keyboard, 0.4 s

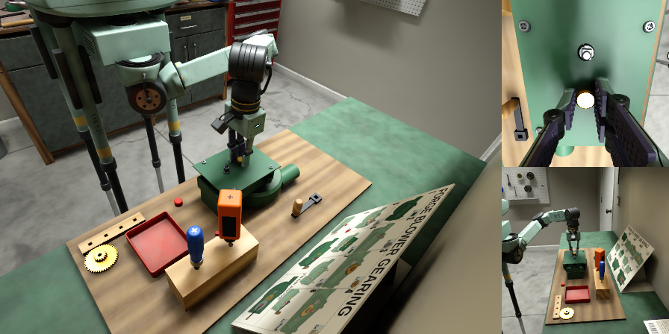R 12 470 543, 0 100 0, -68 0 74, 21. Camera 623, 5 68 73, 100 -8 0

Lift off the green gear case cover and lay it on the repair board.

> d9 r37 w13 x21
